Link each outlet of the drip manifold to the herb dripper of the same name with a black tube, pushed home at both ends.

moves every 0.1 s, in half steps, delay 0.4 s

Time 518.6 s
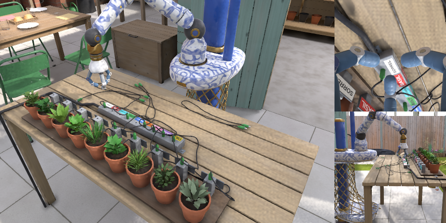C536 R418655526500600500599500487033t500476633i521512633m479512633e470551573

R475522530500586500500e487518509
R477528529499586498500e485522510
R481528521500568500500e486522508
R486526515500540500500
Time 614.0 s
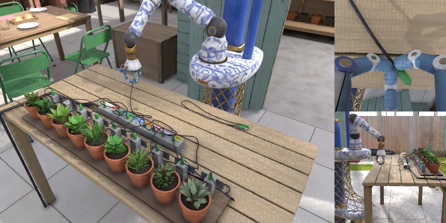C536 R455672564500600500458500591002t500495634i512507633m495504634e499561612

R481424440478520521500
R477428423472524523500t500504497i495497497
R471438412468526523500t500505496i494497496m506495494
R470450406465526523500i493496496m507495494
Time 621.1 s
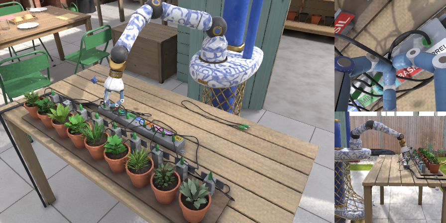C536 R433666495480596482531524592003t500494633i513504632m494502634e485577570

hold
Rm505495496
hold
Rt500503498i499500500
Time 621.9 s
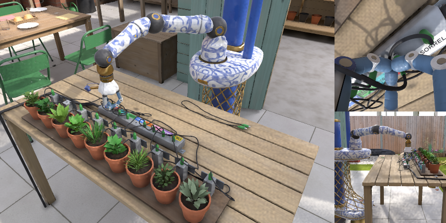C536 R434668496500600500534500594000t500495634i510505631m495505634e486587556

Rt500489499i508506501m491505500
Rt500496499i503502500
Rt500500499
R501500502i499499500
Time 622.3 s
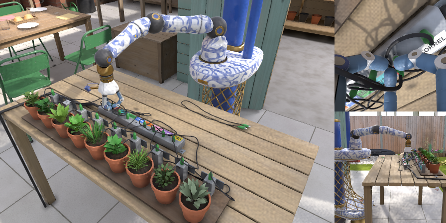C536 R434668496500600500534500594015t500485633i515508632m488507632e486587556

hold
R501500504
R502500506
R501498509
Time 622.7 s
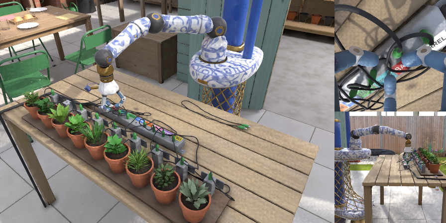C536 R434668496500600500534500594034t500475632i522513633m479512632e486587556

R501498509
R503500510
R503500510
R503500510
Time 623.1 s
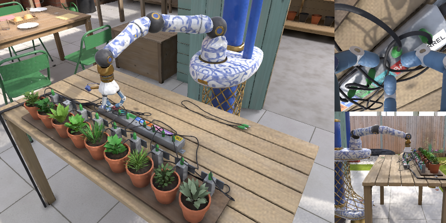C536 R434668497500600500534500594032t500476632i521512633m479512632e486586557

R501500509
R503500508
R502500503
hold
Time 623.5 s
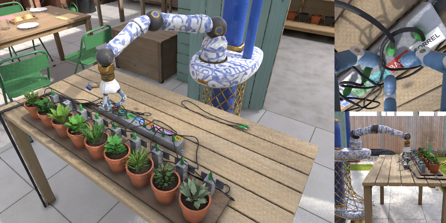C536 R435668499500600500534500594032t500476632i521512633m479512632e485585559

hold
R500490500
R500478500
R500466500
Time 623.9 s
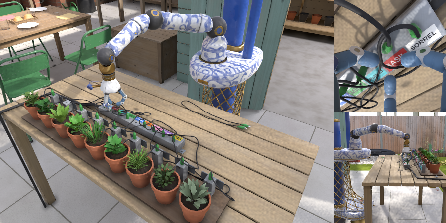C536 R435668500500600500535500594032t500476632i521512633m479512632e485584561

R500460500500498500500
R493454497498486501500
R485454493495470506500
R475464489491448511500
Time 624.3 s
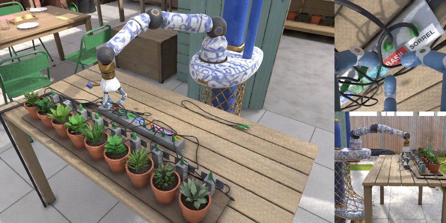C536 R435665500500600500534500594032t500476632i521512633m479512632e485582561

R465474486487428517500
R458486483487418524500
R458496483488414528500
R464502484491424526500
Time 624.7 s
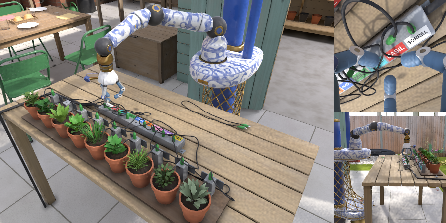C536 R433656499498600498524503597032t500476632i521512633m479512632e486579562

R468504486495440523500
R479504491496458518500
R488504494498474511500
R493502497
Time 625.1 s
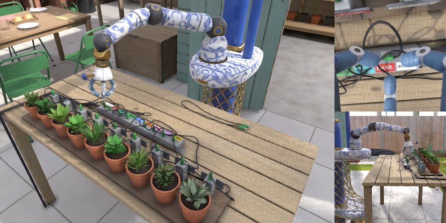C536 R425653495487598484464510593032t500476632i521512633m479512632e485580566

R499502498500498503500
hold
hold
R498502501502488503500t500503500i497499500m502499500
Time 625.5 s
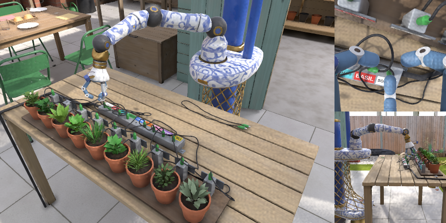C536 R419654493482595476434506575032t500476632i521512633m479512632e484583568

R498504501505474506500t500503499i496498498m504498498
R497506502506468508500t500512494i484491490m516491490
R496510501507466507500t500501500i498498499m502499499
R496514501507468507500t500508496i489493493m511494494
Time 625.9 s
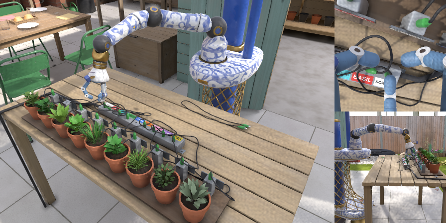C536 R419654493481595476432505573032t500476632i521512633m479512632e484583569

R497516500506474508500t500495503i507504505m493504505
R498516501503482505500
R500518500502490503500
R500516500501496502500m496502502
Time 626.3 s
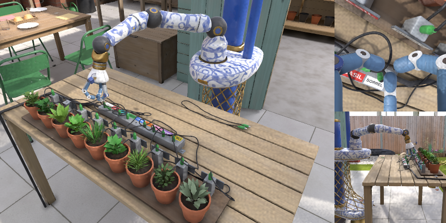C536 R418656493482595476416498554014t500483630i512507628m488507628e483585568

R500512500
Rt500500501
hold
hold
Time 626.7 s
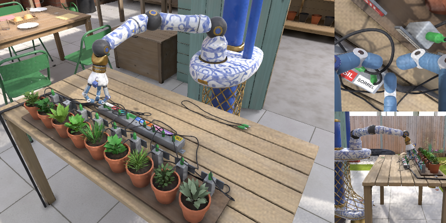C536 R418660493481595476410493544024t500479632i517510632m483510632e483587568

Rt500503500i498499500m502499500
Rt500505500i496498501m504498501
Ri496498500m504498500
Rt500504500i496498500m504498500
Rt500504500i495497500m505497500
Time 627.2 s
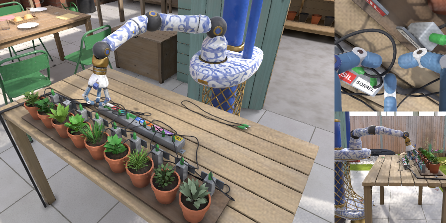C536 R418661493481595476410493544026t500479633i518510632m482510632e483588568

Rt500504500
Rt500504500i496497500m504497500
Rt500505500i495497500m505497500
Rt500505500i495497500m505497500
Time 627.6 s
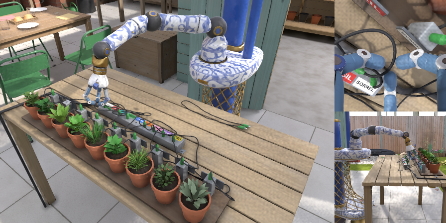C536 R418661493481595476410493544016t500485633i513508633m486508633e483588568

Rt500505499i495497499m505497499
Rt500506499i494497499m502499499
Rt500502498i496498497m503499497
Rt500505497i493496495m507496496
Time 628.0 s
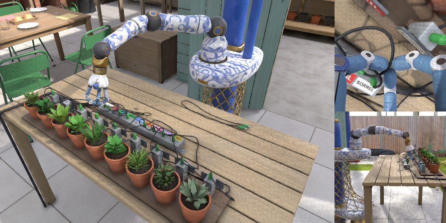C536 R418661493481595476410493544007t500489633i510505633m490506633e483588568

Rt500507495i490495492m510494493
Rt500508495i489494492m511494493
R501494502
R502486503
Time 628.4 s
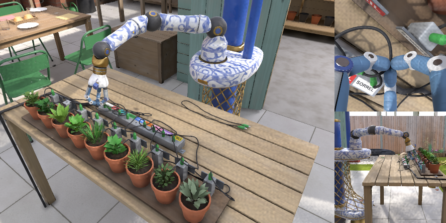C536 R418661493481595476410493544004t500491634i508505635m491506634e483588568

R503474505
R505464506
R507456510
R508450511
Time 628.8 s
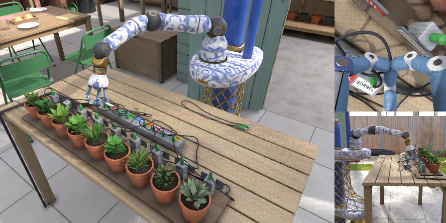C536 R418660493481595476410493544001t500492634i508505634m493504633e483587569

R509454509
R507460507
R505468506
R503476505
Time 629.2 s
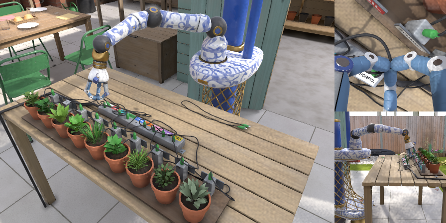C536 R419652495481595476410493544001t500492634i508505634m493504633e484581572

hold
R501496502
hold
hold
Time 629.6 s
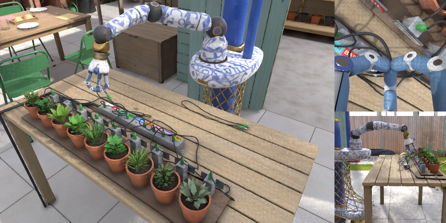C536 R421644496481595476410493544001t500492633i508505634m493504633e485578573

hold
hold
R513496518502496499500
R529494541504494499500
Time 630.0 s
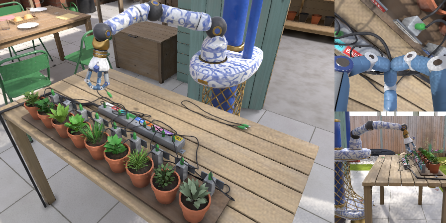C536 R421643497481595476410493544001t500492633i508505634m493504633e485577574

R544494565507490500500
R554502579509486499500
R561512592512482496500
R563522602515478494500e522484585
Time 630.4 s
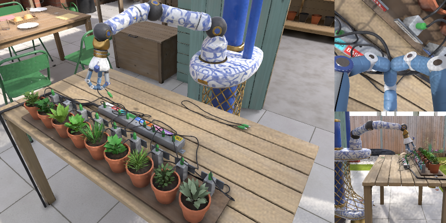C536 R422643498482595476410493543001t500492633i508505634m493504633e485576576

R563536605517476493500
R561550606516474491500
R558560601516474491500
R554564592516474491500
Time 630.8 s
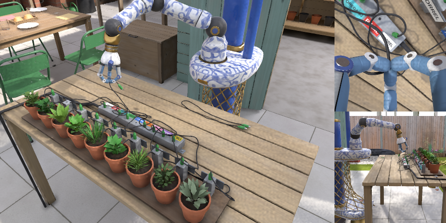C536 R433643515484597481406491533001t500492633i508505634m493504633e489569593

R546566575515476490500
R535564556513478491500
R523560535511482492500
R510554517508486494500e486532498
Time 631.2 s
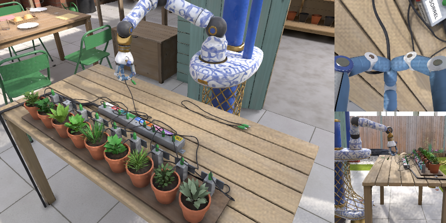C536 R449655540492599490401493512001t500492633i508505634m493504633e496568613

R502550499505490497500e482534488
R497544485503494498500e479532478
R495540479e480528475
R495534479e483524476
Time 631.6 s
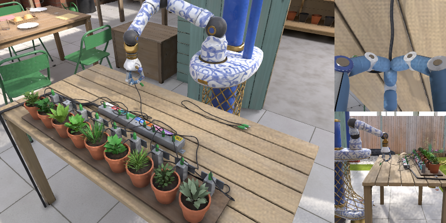C536 R456667550498600497400498497001t500492633i508505634m493504633e495572616

R497526482e488518484
R497518485
hold
R500502497
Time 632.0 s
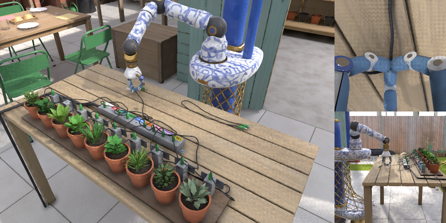C536 R456677548501600500400501492001t500492633i508505634m493504633e491579612

hold
hold
Rt500506495i490494492
Rt500501497i496497495m503498496
